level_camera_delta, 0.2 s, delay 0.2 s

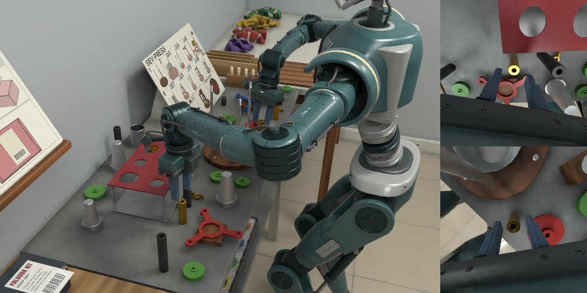R 141 760 1390, -13 98 -12, -68 0 73, 40. L -91 723 958, 0 100 0, 53 0 85, 40. Base. Camera 828, 0 53 85, 100 -1 0

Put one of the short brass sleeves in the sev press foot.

R500502500500500500476 L500500500 B500500500
